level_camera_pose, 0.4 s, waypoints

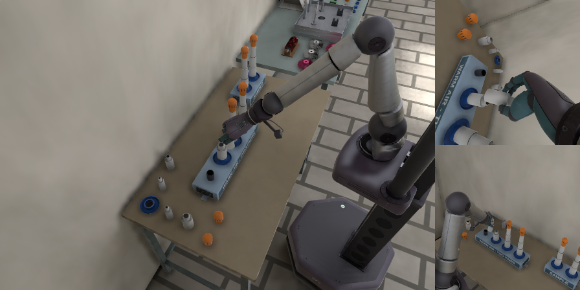R -8 890 785, -38 81 45, -76 0 -65, 27, tips 16 24 124, 24 66 126, 6 67 125, -10 43 56, -22 42 51. Base. Camera 1884, -4 77 64, 100 6 0
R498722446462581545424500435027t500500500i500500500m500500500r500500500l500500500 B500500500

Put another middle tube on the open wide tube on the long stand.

R494722451439567542443500418013t503532489i498483494m499485494l501500500
